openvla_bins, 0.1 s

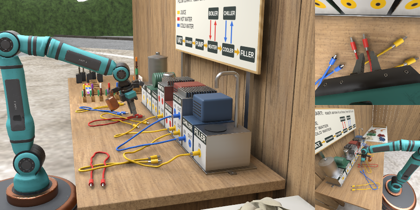R -127 35 1889, 24 90 36, 49 21 -85, 18. Base. Camera 536, -1 -97 -24

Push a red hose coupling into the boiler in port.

129 132 129 128 128 128 42 128 128 128
